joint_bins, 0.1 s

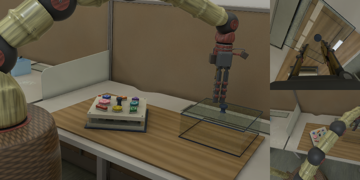R joints 10 51 14 48 0 67 -153, 814 -139 176, -1 0 -100, -60 -80 0, 46. Torso joints 201. Base. Camera -144 -891 564, 57 76 -31, 81 -58 4

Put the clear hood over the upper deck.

129 131 126 125 128 130 127 88 128 128 128 128
